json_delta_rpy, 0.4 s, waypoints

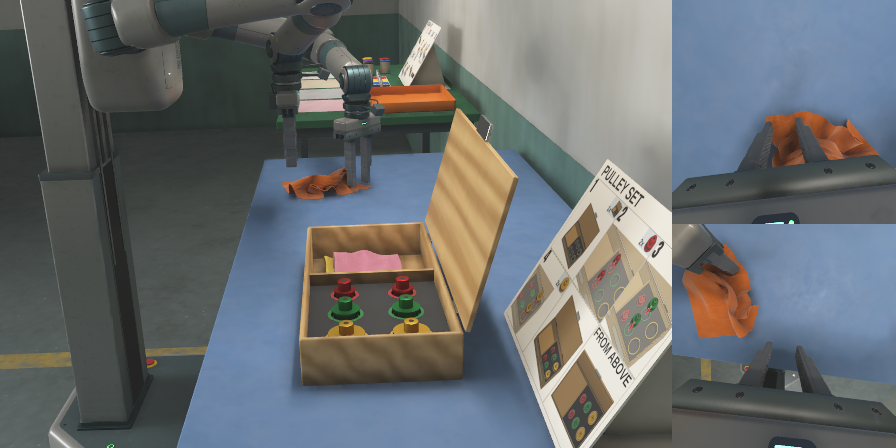R 393 -38 928, 0 0 -100, 2 -100 0, 44. L 552 122 825, 0 0 -100, -70 -71 1, 42. Base. Camera 518 -1786 1379, -1 94 -33, 100 0 -4

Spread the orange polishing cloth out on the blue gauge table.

{"right": {"position": {"x": -0.5, "y": 0.1, "z": -0.1}}, "left": {"position": {"x": 0.0, "y": -0.3, "z": -12.3}, "rotation": {"roll": -0.1, "pitch": -0.1, "yaw": -0.1}}}
